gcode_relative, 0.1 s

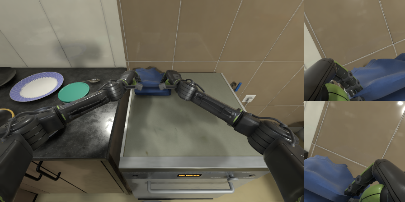R 693 -64 63, 49 34 -80, 85 0 52, 2, tips 13 34 126, 24 48 125, 6 52 127, -10 43 56, -22 42 51. L 693 74 63, 50 -34 -80, -85 0 -53, 3, tips 18 -34 125, 23 -53 125, 6 -51 126, -10 -43 56, -22 -42 51. Base. Head 0 46. Camera 105 0 528, 69 0 -72, 0 -100 0

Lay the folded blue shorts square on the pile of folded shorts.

T1 G91 G1 X-1.0 Y0.1 Z-0.6 A0.0 B0.3 C0.0 S0.0
T2 G91 G1 X-1.5 Y-0.1 Z-0.6 A0.0 B0.3 C0.0 S0.1
